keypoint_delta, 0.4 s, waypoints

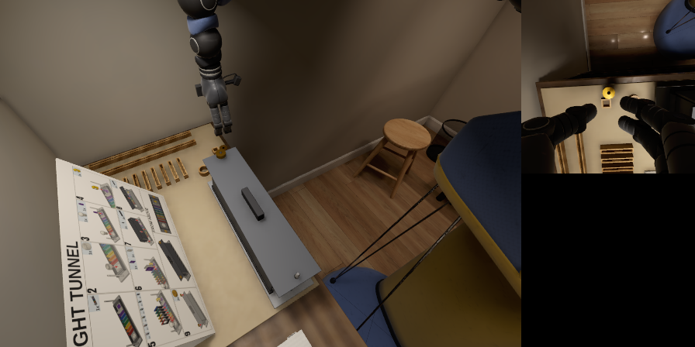R -134 528 629, 0 100 0, 39 0 -92, 31, tips 0 -27 176, 15 26 178, -15 26 178. Base. Camera 663, 1 78 62, 100 -1 0

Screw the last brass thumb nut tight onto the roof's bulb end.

R500602502498500493499500503t500500500i500500500m500500500 B500500500
